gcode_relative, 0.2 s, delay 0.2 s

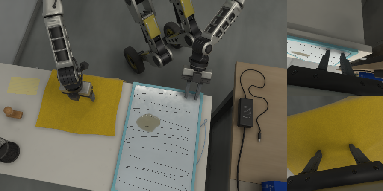R 252 -627 15, 0 0 -100, 70 71 0, 80. L 511 -258 21, 48 -51 -71, 72 69 0, 30. Camera 708 -628 1017, -29 20 -94, 58 82 -1

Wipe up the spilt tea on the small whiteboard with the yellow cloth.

T1 G91 G1 X0.2 Y-0.3 Z1.0 A0.2 B0.1 C0.0 S62.7
